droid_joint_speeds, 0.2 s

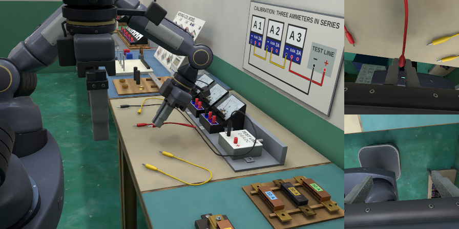R joints 6 -20 10 109 -17 91 3, 259 -282 283, 0 0 -100, 0 -100 0, 110. L joints -17 52 -6 73 -7 91 22, 451 100 75, -53 2 -85, 4 -100 -4, 11. Torso joints 445. Base. Camera 234 -734 479, 27 87 -40, 96 -28 3

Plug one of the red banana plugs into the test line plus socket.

[0.00, 0.01, 0.00, 0.00, 0.00, 0.00, 0.00, 0.00, -0.47, -0.36, -0.14, 0.11, -0.22, -0.53, 0.59, 1.00, -0.001, 0.000, 0.000, 0.00]
